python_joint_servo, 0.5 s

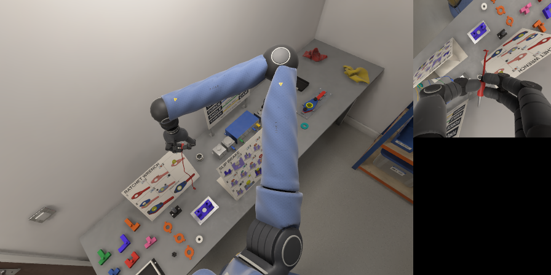R joints 140 56 -135 121 -76 21 111, 627 -407 1281, 1 0 -100, 81 58 1, 3, tips 0 -14 158, 15 11 160, -15 13 161. Torso joints 871. Base. Camera 105 -117 2245, 40 -35 -85, -81 -57 -14
arm.servo_j([2.449, 0.983, -2.357, 2.111, -1.332, 0.364, 1.938])
arm.gripper.move(0.003)
arm.move_thumb(0.000, -0.014, 0.158)
arm.move_index(0.015, 0.011, 0.160)
arm.move_middle(-0.015, 0.013, 0.161)
torso.move(0.871)
base.move(0.000, 0.000, 0.000)

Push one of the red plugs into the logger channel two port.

arm.servo_j([2.430, 1.108, -2.439, 2.091, -1.345, 0.255, 1.726])
arm.gripper.move(0.000)
arm.move_thumb(0.000, 0.003, 0.147)
arm.move_index(0.015, -0.002, 0.152)
arm.move_middle(-0.015, -0.004, 0.151)
base.move(0.000, 0.000, 0.001)
